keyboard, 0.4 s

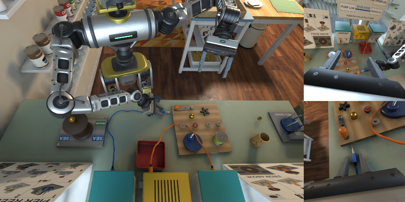R 71 726 397, 67 74 -1, -1 0 -100, 29. L 239 414 400, -25 57 -78, -95 0 31, 80. Base. Camera 742, 2 84 54, 100 -3 0

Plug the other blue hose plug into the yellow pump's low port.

R> x29
